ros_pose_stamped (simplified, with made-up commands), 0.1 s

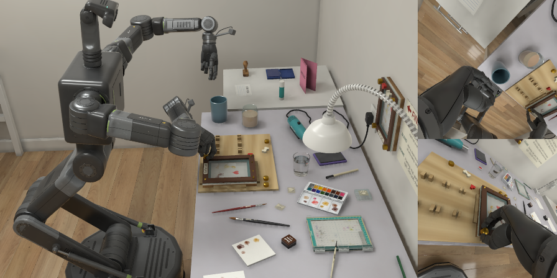R 401 -6 53, 0 1 -100, 94 -35 -1, 12, tips 15 32 124, 24 59 126, 6 59 125, -10 43 56, -22 42 51. L 421 402 201, -9 -88 -47, -5 -46 88, 23, tips 15 -27 124, 24 -66 125, 6 -66 125, -10 -40 66, -21 -39 59. Base. Camera 513 -1607 1117, -5 85 -53, 100 3 -5
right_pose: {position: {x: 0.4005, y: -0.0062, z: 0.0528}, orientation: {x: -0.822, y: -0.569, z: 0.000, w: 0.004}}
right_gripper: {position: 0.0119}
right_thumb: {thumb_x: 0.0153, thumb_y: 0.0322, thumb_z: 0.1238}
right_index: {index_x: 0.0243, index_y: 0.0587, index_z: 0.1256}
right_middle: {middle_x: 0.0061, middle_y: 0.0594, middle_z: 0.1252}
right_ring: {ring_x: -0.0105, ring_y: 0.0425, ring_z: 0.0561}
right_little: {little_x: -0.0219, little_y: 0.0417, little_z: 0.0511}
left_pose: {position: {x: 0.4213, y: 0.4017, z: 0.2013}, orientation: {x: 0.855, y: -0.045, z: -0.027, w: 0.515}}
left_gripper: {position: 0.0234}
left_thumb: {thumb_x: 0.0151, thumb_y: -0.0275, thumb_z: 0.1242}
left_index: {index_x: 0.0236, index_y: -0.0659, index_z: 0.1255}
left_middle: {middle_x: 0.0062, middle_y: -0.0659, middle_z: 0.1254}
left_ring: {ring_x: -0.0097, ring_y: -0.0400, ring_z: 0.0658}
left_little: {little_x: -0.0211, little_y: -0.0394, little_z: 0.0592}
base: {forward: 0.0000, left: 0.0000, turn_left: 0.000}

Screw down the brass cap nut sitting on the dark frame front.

right_pose: {position: {x: 0.4003, y: -0.0071, z: 0.0527}, orientation: {x: -0.915, y: -0.403, z: 0.004, w: 0.001}}
right_gripper: {position: 0.0000}
right_thumb: {thumb_x: 0.0153, thumb_y: 0.0426, thumb_z: 0.1213}
right_index: {index_x: 0.0225, index_y: 0.0517, index_z: 0.1234}
right_middle: {middle_x: 0.0056, middle_y: 0.0522, middle_z: 0.1226}
right_ring: {ring_x: -0.0107, ring_y: 0.0428, ring_z: 0.0558}
right_little: {little_x: -0.0213, little_y: 0.0413, little_z: 0.0514}
left_pose: {position: {x: 0.4213, y: 0.4016, z: 0.2012}, orientation: {x: 0.855, y: -0.045, z: -0.027, w: 0.515}}
left_gripper: {position: 0.0235}
left_thumb: {thumb_x: 0.0153, thumb_y: -0.0271, thumb_z: 0.1242}
left_middle: {middle_x: 0.0062, middle_y: -0.0660, middle_z: 0.1255}
left_little: {little_x: -0.0217, little_y: -0.0395, little_z: 0.0586}
base: {forward: 0.0001, left: 0.0000, turn_left: 0.000}
